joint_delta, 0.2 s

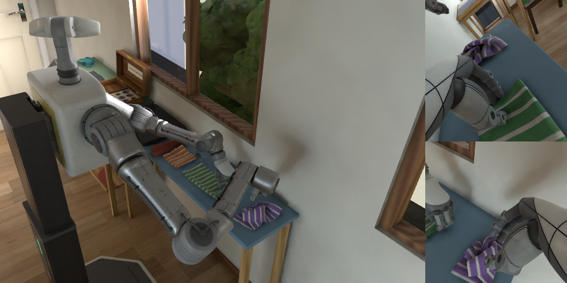R joints 5 62 -12 113 72 -55 16, 546 -396 152, -9 33 -94, 96 26 0, 32, tips 15 27 134, 26 75 135, 7 75 135, -11 43 71. L joints 48 3 -61 71 57 -55 -25, 567 -186 16, 0 2 -100, -5 100 2, 22, tips 15 -30 135, 26 -69 135, 7 -67 135, -11 -43 71. Torso joints 812. Base. Camera -283 -1148 1137, 52 65 -56, 79 -61 3

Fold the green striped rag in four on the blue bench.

R500500500500500500500501t500500500i500500500m500500500r500501500 L495505500505502502497491t501494500i500505500m500505500r500500500 B500500500
